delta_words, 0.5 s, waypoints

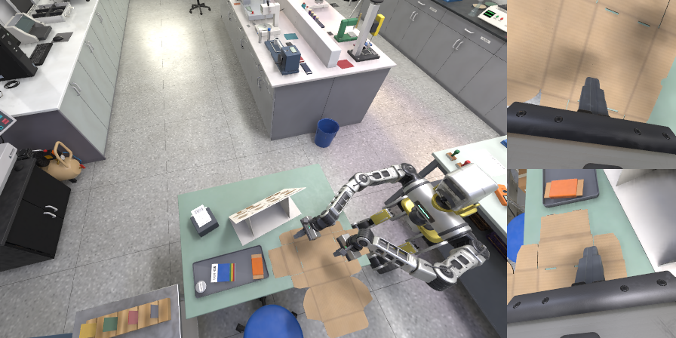R 213 1139 333, -64 74 -21, -31 0 95, 0. L 403 1138 244, -32 94 -12, -31 1 95, 0. Base. Camera 1241, -1 83 55, 100 1 0

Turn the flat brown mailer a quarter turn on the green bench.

R right 5 down 40 away 2 tipaway 1 tipright 2 open 1 L left 2 down 40 away 8 B500500500
